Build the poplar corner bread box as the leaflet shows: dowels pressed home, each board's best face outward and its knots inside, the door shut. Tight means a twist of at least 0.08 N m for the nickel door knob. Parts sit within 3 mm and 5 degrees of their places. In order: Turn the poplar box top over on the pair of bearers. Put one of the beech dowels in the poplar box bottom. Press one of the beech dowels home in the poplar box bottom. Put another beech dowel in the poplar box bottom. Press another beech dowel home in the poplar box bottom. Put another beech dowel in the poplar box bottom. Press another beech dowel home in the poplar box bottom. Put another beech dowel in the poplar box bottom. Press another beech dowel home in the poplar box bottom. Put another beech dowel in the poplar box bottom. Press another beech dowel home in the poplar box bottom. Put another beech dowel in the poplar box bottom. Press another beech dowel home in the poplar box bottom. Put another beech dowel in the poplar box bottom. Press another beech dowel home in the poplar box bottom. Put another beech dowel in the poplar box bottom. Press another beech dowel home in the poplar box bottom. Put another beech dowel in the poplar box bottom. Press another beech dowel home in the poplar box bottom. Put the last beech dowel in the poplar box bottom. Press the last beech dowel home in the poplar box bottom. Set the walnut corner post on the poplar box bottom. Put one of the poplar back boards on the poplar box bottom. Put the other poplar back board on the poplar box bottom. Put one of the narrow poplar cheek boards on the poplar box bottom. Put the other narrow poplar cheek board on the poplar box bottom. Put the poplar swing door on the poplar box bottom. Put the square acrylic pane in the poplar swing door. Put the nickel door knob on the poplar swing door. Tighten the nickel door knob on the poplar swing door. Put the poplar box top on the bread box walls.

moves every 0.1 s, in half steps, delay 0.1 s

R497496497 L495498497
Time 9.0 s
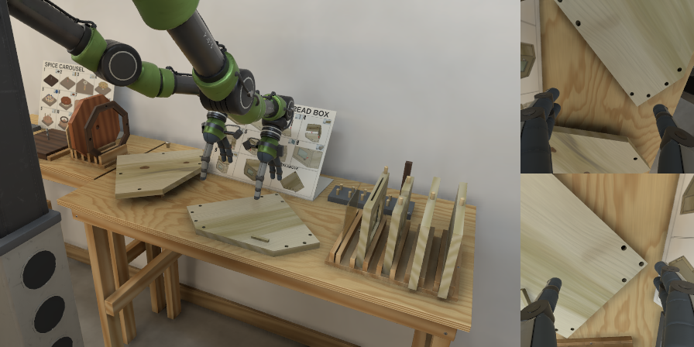C525 R509647547500600500540500592126t500425646i512574647m488574647e483560489 L469636554500600500460500408126t500575645i512426647m488426647e412552518

R506496500502500499500 L496498501501498496500
R521496506506500498500 L497498509502494489500
R551490513516500497500 L495496523506486475500
R583482521526498495500 L489492537511480456500
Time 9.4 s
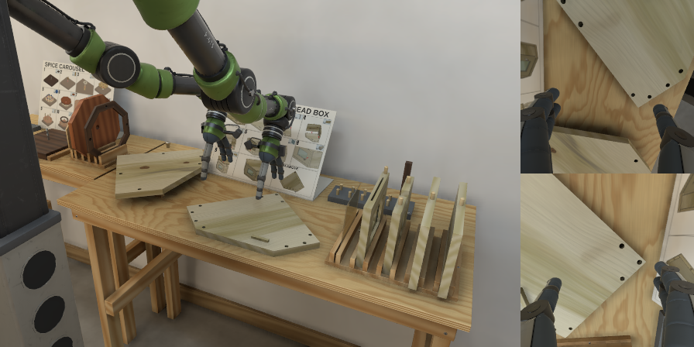C525 R511647548500600501540499592126t500425646i512574647m488574647e484560489 L469636555503600501462502408126t500575645i512426647m488426647e411553518

R610470520533498493500 L477478546514474441500
R628456518541498490500 L461460547516472427500
R637442511545498489500 L451446542516474427500
R639432504549500488500 L446438533515478432500
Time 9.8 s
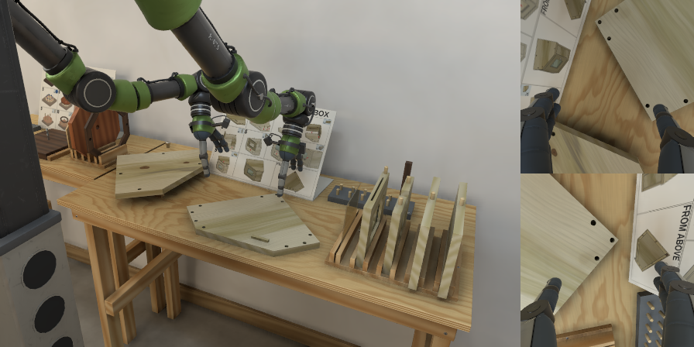C525 R528642552504598519538481590126t500425646i512574647m488574647e489560485 L467632563533594509478517404126t500575645i512426647m488426647e396568512

R630430498548500486500 L451444523513484445500
R619434496546500487500 L463456515511488458500
R595444495538500487500 L475472508508494474500
R570458495528500490500 L487484504504496486500
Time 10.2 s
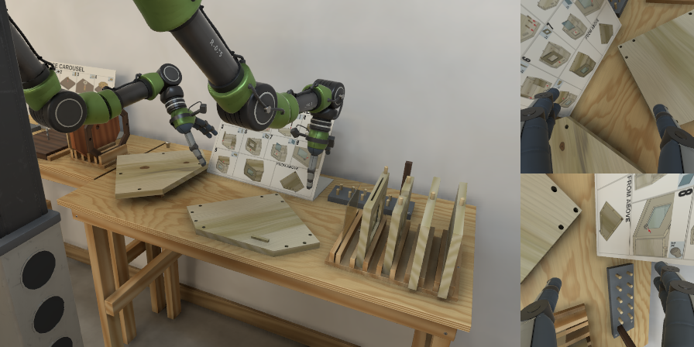C525 R548632552510590543536456582126t500425646i512574647m488574647e495564476 L461624567557580519493528404126t500575645i512426647m488426647e380578504

R543472496516500492500
R520484497509500495500
hold
R499496498
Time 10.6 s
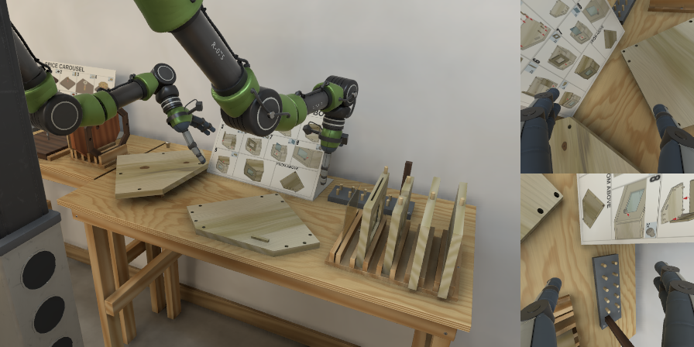C525 R556627552513585552534447578126t500425646i512574647m488574647e497566472 L460623568560577521495529404126t500575645i512426647m488426647e377580502

hold
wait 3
R496496499
hold
R495496497
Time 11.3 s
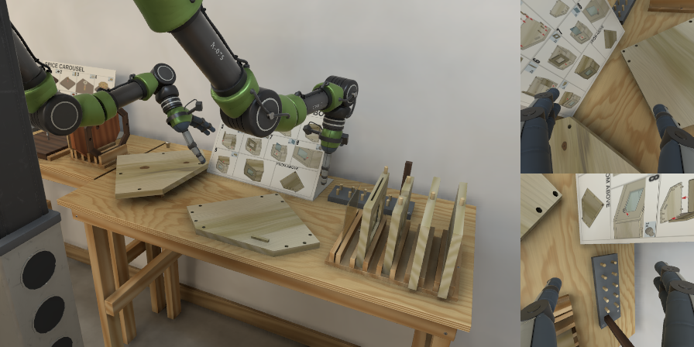C525 R556627552513584552534447577126t500425646i512574647m488574647e497566472 L460623568560577521495529404126t500575645i512426647m488426647e377580502

hold
hold
hold
B499501501
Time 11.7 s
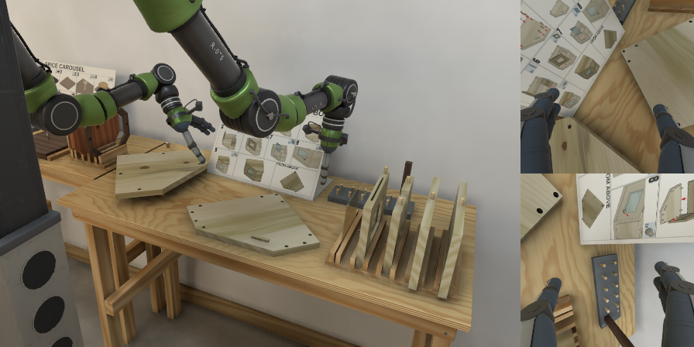C525 R556627552513584552534447577126t500425646i512574647m488574647e496566472 L460623568560577521495529404126t500575645i512426647m488426647e377580502

B493505509
B482512524
B470520539
B460526552
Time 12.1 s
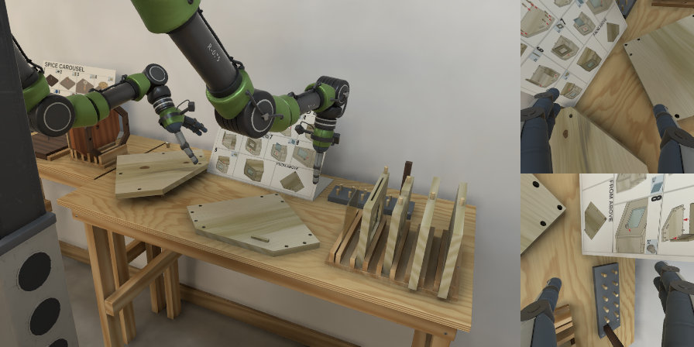C525 R547629557510585552531447579126t500425646i512574647m488574647e492567473 L450624568558578523500529404126t500575645i512426647m488426647e371580499

B453530561
L489496493 B449533566
B448533566
B451531563
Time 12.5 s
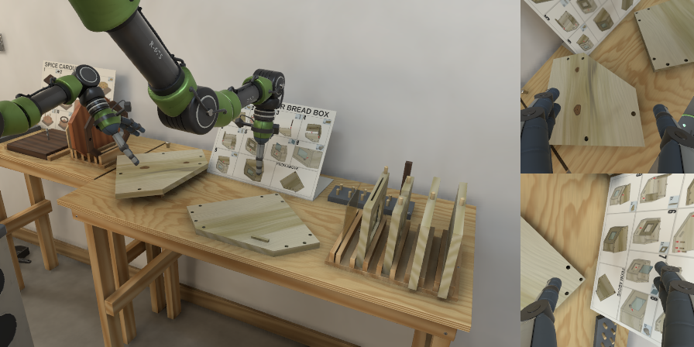C525 R499627566501584554515447583126t500425646i512574647m488574647e464567474 L402623559554577534518529406126t500575645i512426647m488426647e341580479

B457527556
B466522545
B477515532
B489507516
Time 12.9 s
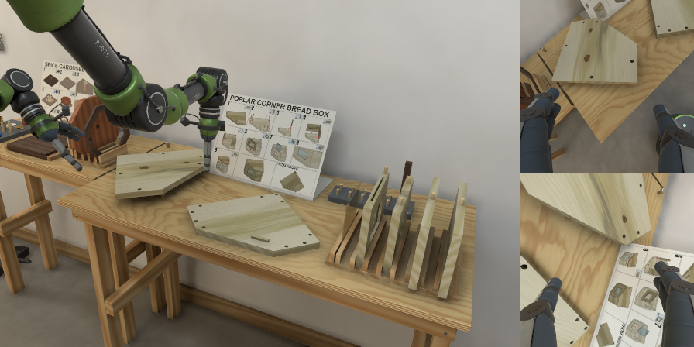C525 R460626568493584554502447584126t500425646i512574647m488574647e438566473 L365622546548577542532529410126t500575645i512426647m488426647e316580457

hold
hold
hold
hold
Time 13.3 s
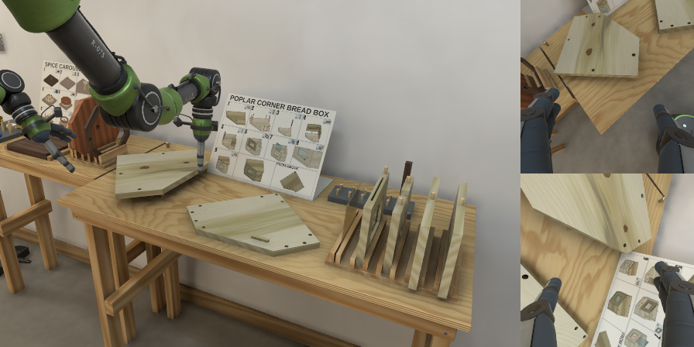C525 R458628570492584553501447585126t500425646i512574647m488574647e434566472 L363623546547577542533529410126t500575645i512426647m488426647e313579453

L494494489
hold
hold
hold
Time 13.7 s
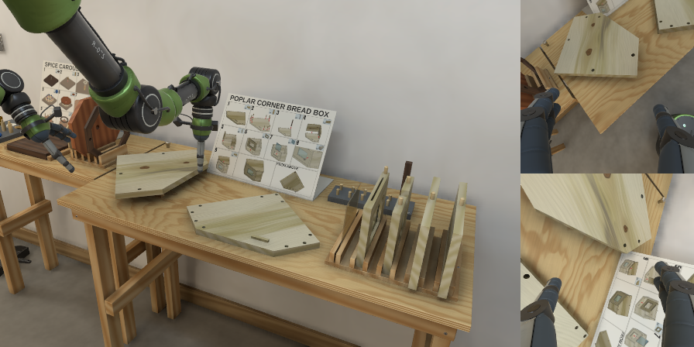C525 R457627568492584553501447585126t500425646i512574647m488574647e434567472 L363623545547577543533529410126t500575645i512426647m488426647e313580452

hold
hold
hold
hold
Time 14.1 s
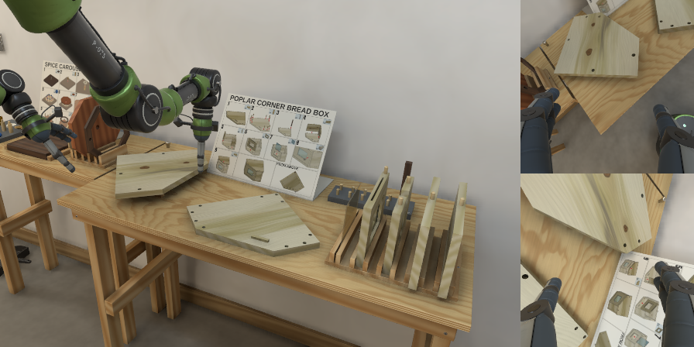C525 R458627569492584553501447585126t500425646i512574647m488574647e434566472 L363623546547577542533529410126t500575645i512426647m488426647e313580453

hold
R497504497e502502506 L497504497e502504506
R497520499e502516506 L497520499e500520506
R499538498e502534506 L500540500e500536506
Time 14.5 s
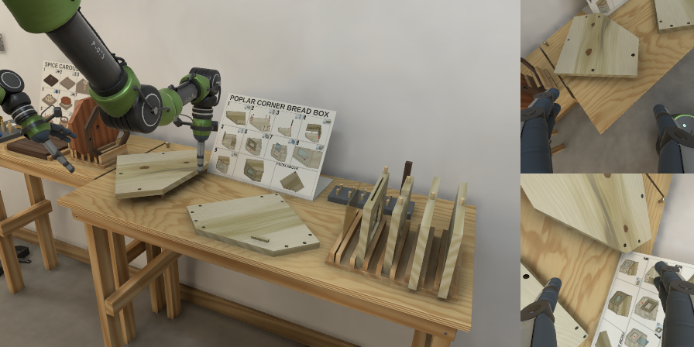C525 R457628569492584553501447585126t500425646i512574647m488574647e434567472 L363623545547577542533529410126t500575645i512426647m488426647e313580453

R499554498e501546504 L500556500e501548504
R499560498e501552504 L499560498e501554504
R499556498e501554504 L497556497e501556504
R497540499e501550504 L497542497e501550504
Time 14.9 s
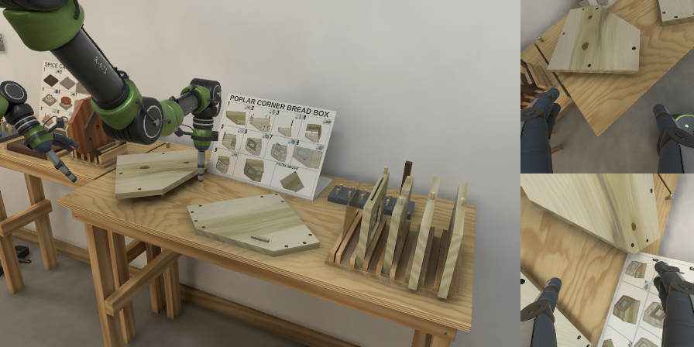C525 R458636569492584553501447585126t500425646i512574647m488574647e434573472 L363632546547577542533529410126t500575645i512426647m488426647e313586453

hold
hold
hold
R499500496
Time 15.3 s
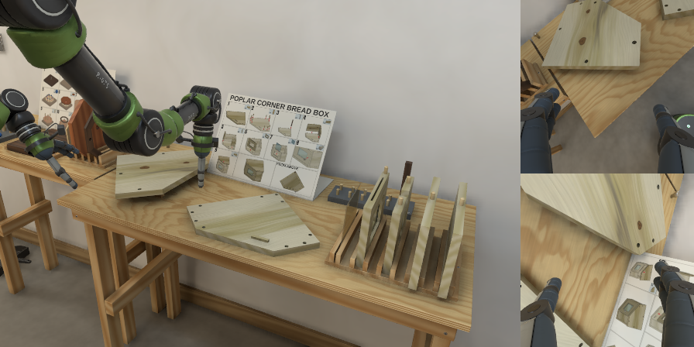C525 R457640569492584553501447585126t500425646i512574647m488574647e434579472 L363636545547577542533529410126t500575645i512426647m488426647e313593453

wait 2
R494500500509494501500t500506500i500494500m500494500
R489502504520484502500t500512500i500488500m500488500
R480514509537470502500t500511500i500489500m500489500
R473526513552458504500t500511499i500490499m500490499
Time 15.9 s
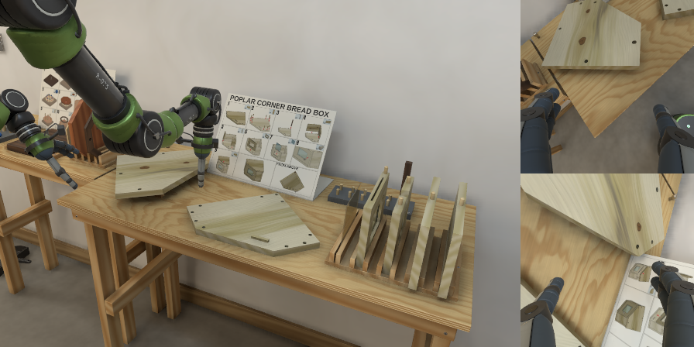C525 R457641569490582556499444583119t500431646i512567647m488567647e434581471 L363636545547577542533529410126t500575645i512426647m488426647e313593453

R470544512560456503500t500511500i500489500m500489500
R472556511558458504500t500511500i500489500m500489500
R477556506547470503500t500512500i500488500m500488500
R486548503534480501500t500511500i500489500m500489500
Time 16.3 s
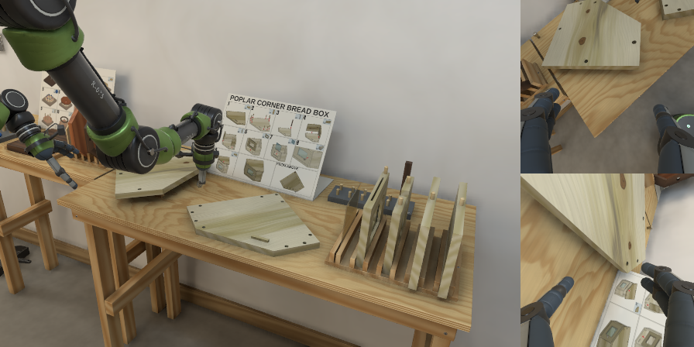C525 R452646572474564573484423562091t500445646i512554647m488554647e433586462 L363636545547577542533529410126t500575645i512426647m488426647e313593453

R491530499t500511500i500489500m500489500
R495516497511496501500t500512500i500488500m500488500
Rt500512500i500488500m500488500
Rt500512500i500488500m500488500
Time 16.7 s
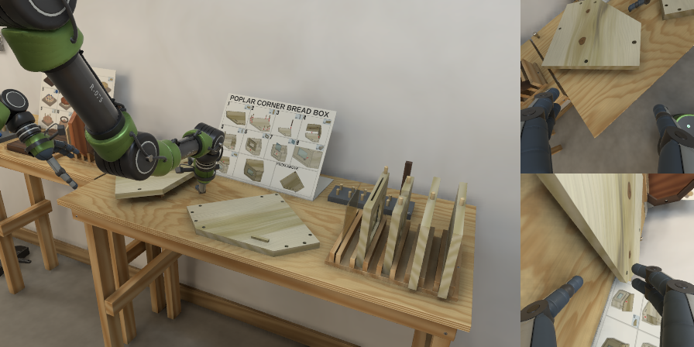C525 R451652573467552579480415548064t500459646i512540647m488540647e433588459 L363636546547577542533529410126t500575645i512426647m488426647e313593453

Rt500512500i500488500m500488500
Rt500510498i500493499m500493499
Rt500504500i500497500m500497500
Rt500508498i500494499m500494499
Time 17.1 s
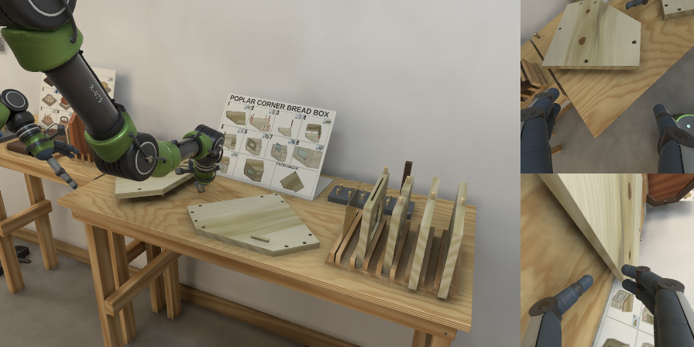C525 R450652573467551579480414547037t500473645i512527647m488527647e433588459 L363636545547577542533529410126t500575645i512426647m488426647e313593453

Rt500500501i500498500m500498500
Rt500508497i500493498m500493498
Rt500497501i500501500m500501500
hold
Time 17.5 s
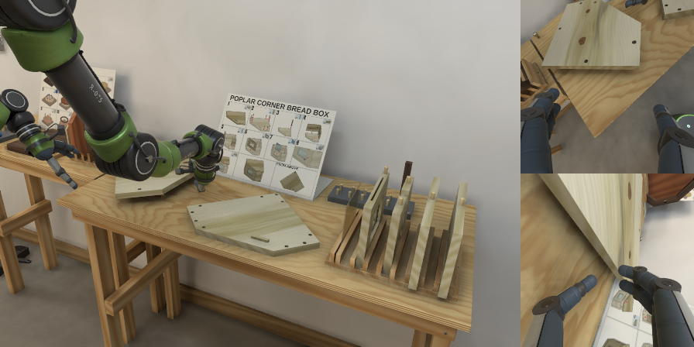C525 R450652573467551579480414547028t500478645i512523646m488523646e433588459 L363636545547577542533529410126t500575645i512426647m488426647e313593453

hold
R494502500
R487508504
R474516511
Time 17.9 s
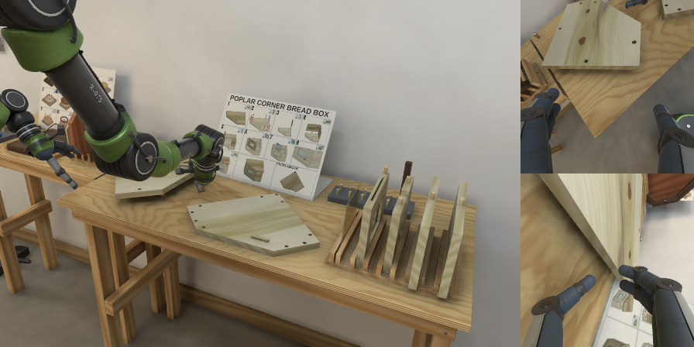C525 R450652573467551579480414547032t500475646i512524646m488524646e433588459 L363636545547577542533529410126t500575645i512426647m488426647e313593453

R461522515
R452522520
R448516522
R449508524
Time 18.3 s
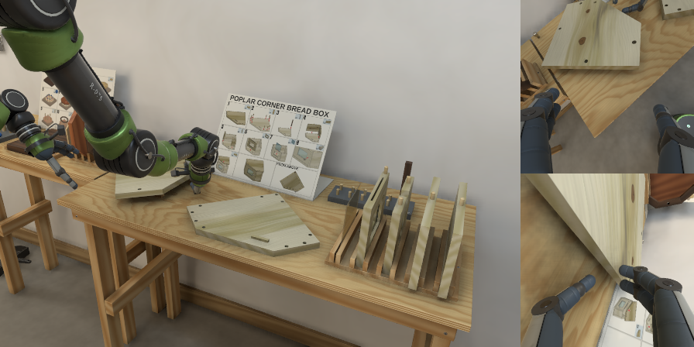C525 R446656576467551579480414547032t500475646i512524646m488524646e432587462 L363636545547577542533529410126t500575645i512426647m488426647e313593453

R451502523
R456500521
R465500514
R477498508
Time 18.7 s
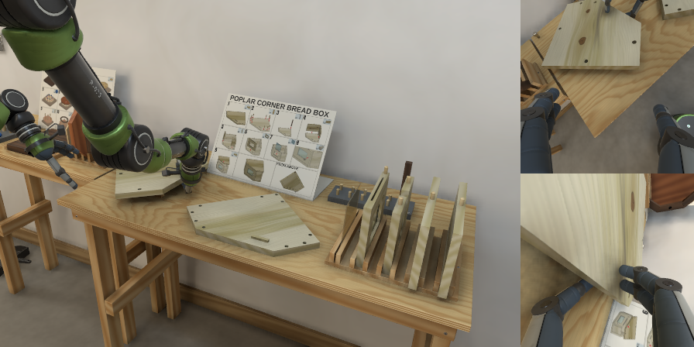C525 R437657580467551579480414547032t500475646i512524646m488524646e429585465 L363636545547577542533529410126t500575645i512426647m488426647e313593453

hold
hold
Rt500504500i500497501m500497501
Rt500505500i500496501m500496501
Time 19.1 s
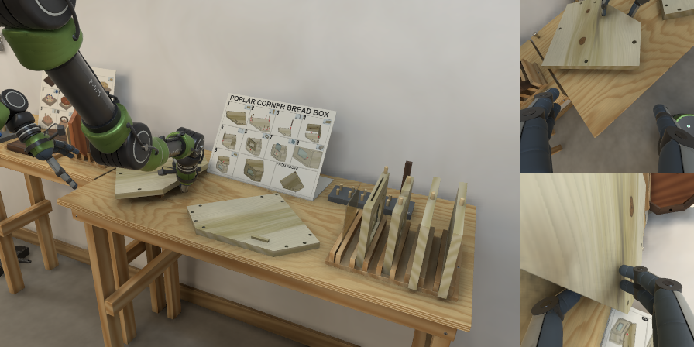C525 R435657581467551579480414547032t500475646i512524646m488525646e429585466 L363636545547577542533529410126t500575645i512426647m488426647e313593453

Rt500505500i500495500m500495500
Rt500500499i500494500m500494500
Rt500499500i500494500m500494500
Rt500504499i500498499m500498499
